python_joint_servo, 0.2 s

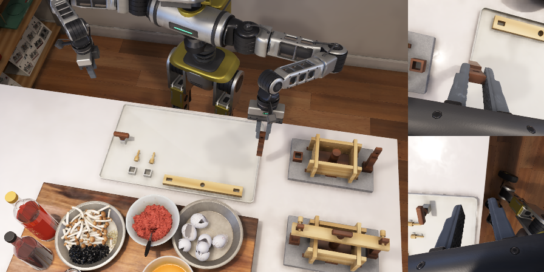R joints 107 66 -87 121 -74 102 -65, 351 -260 223, 0 0 -100, -84 -54 0, 34. L joints 93 100 -72 130 -91 92 46, 329 409 213, 33 9 -94, 28 -96 1, 19. Torso joints 482. Base. Camera 1036 612 1432, -44 -27 -86, -46 89 -4
right.servo_j([1.871, 1.148, -1.511, 2.115, -1.289, 1.788, -1.141])
right.gripper.move(0.034)
left.servo_j([1.627, 1.745, -1.264, 2.267, -1.591, 1.610, 0.796])
left.gripper.move(0.019)
torso.move(0.482)
base.move(0.000, 0.000, 0.000)

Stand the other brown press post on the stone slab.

right.servo_j([1.872, 1.148, -1.513, 2.116, -1.290, 1.788, -1.140])
left.servo_j([1.674, 1.914, -1.303, 2.215, -1.567, 1.593, 0.579])
left.gripper.move(0.000)
